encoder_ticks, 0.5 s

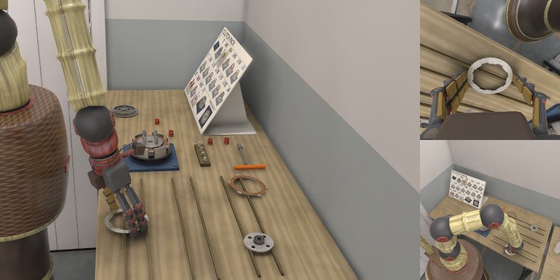R joints 46 6 61 93 40 23 60, 384 -268 839, 21 15 -97, -58 82 1, 101. Torso joints 279. Base. Camera 469 -1273 1544, 10 89 -44, 100 -8 6
2577,2118,2739,3107,2509,2313,2734,101,279,0,0,2048

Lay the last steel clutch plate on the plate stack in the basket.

2505,2048,2699,3195,2462,2327,2769,98,279,0,0,2048
